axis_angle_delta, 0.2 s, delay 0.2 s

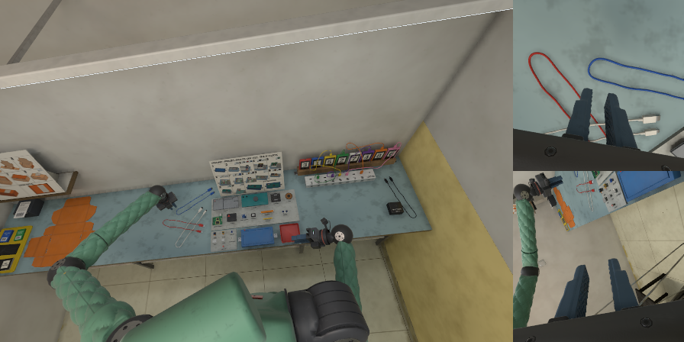R 382 -233 293, 19 88 -43, -21 -39 -90, 24. L 762 430 106, 3 1 -100, 43 -90 1, 16. Base. Camera 98 -136 1422, 52 2 -85, -16 -98 -11

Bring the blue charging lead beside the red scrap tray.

right position: 0.0 0.0 0.0; rotation: 0.98 -0.15 0.10 0.1
left position: 0.5 2.2 -3.3; rotation: -0.33 0.89 -0.30 1.7
base: 0.0 0.0 0.0
